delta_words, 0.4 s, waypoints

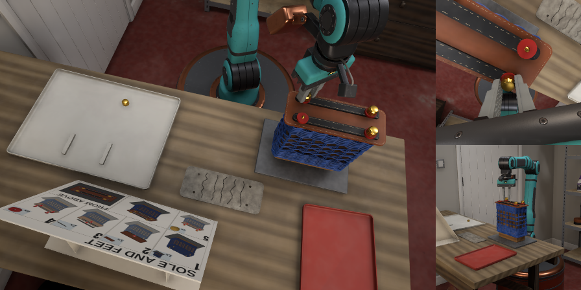R 234 558 381, 0 100 0, -89 0 -45, 21. Base. Camera 826, 4 91 40, 100 -5 0

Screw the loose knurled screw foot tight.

R right 0 cw 1 open 15 B500500500
